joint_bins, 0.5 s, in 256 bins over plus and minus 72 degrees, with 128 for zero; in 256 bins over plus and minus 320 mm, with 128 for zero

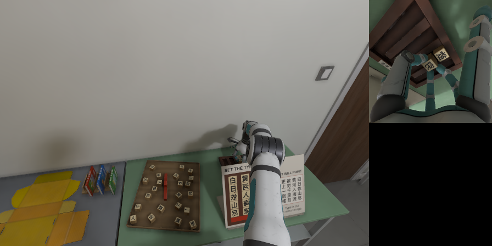R joints 28 67 53 0 59 68, 689 -332 58, 0 0 -100, -11 -99 0, 27, tips 0 -23 147, 107 -35 135, 12 17 146, -13 16 146, -107 -35 135. Torso joints 693. Base. Camera 30 167 876, 80 -16 -58, -20 -98 0

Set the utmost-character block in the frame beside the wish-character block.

128 129 127 128 128 129 19 128 128 128 128 128 128 128 128 128 128 128 128 128 128 128 128 128 128 128
